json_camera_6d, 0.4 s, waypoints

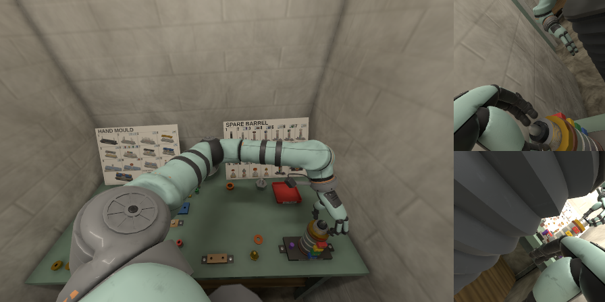R 245 553 290, 2 50 87, -21 -85 49, 81, tips 13 -10 103, 18 89 104, 3 90 105. L 274 206 441, 5 78 63, -51 -52 68, 34, tips 12 -16 104, 20 -63 105, 5 -63 105. Base. Head 45 36. Camera 637, -5 -78 -63
{"right": {"position": [0.245, 0.553, 0.290], "rotation": [-0.977, 0.197, -0.085, -0.213, -0.846, 0.489], "gripper": 0.081, "thumb": [0.013, -0.010, 0.103], "index": [0.018, 0.089, 0.104], "middle": [0.003, 0.090, 0.105]}, "left": {"position": [0.274, 0.206, 0.441], "rotation": [-0.858, 0.355, -0.371, -0.511, -0.520, 0.685], "gripper": 0.034, "thumb": [0.012, -0.016, 0.104], "index": [0.020, -0.063, 0.105], "middle": [0.005, -0.063, 0.105]}, "base": [0.000, 0.000, 0.000], "head": [0.784, 0.628]}

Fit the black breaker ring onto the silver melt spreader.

{"right": {"position": [0.245, 0.553, 0.290], "rotation": [-0.977, 0.197, -0.085, -0.213, -0.846, 0.488], "gripper": 0.081, "thumb": [0.013, -0.010, 0.103], "index": [0.018, 0.089, 0.104], "middle": [0.003, 0.090, 0.105]}, "left": {"position": [0.274, 0.204, 0.440], "rotation": [-0.858, 0.355, -0.371, -0.511, -0.520, 0.684], "gripper": 0.030, "thumb": [0.012, -0.019, 0.104], "index": [0.020, -0.059, 0.105], "middle": [0.005, -0.060, 0.105]}, "base": [0.000, 0.000, 0.000], "head": [0.782, 0.628]}
